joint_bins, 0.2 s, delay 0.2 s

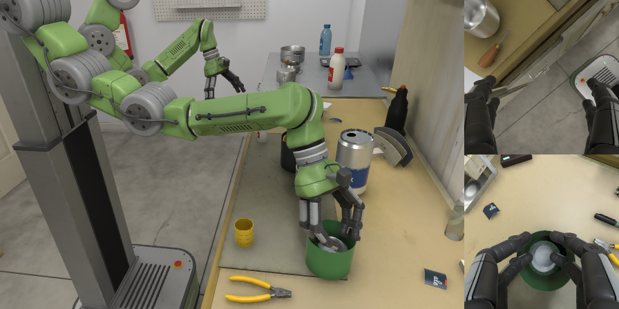R joints 10 29 29 45 135 93 -70, 711 -381 85, 36 -36 -86, -82 -56 -11, 26, tips 18 -22 147, 18 20 147, -18 20 146, -18 -22 147. L joints 39 -36 56 102 142 143 139, 369 336 88, 31 -12 -94, -67 -73 -12, 126, tips 18 74 147, 18 -74 147, -18 -74 147, -18 74 147. Torso joints 794. Base. Camera 608 -850 531, -16 85 -50, 99 16 -4

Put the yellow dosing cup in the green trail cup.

128 128 132 129 126 134 124 50 128 128 128 128 128 128 128 128 128 128 128 128 128 128 128 128 128 128 128 255 128 128 128 128 128 128 128 128 128 128 128 128 128 128 128 128
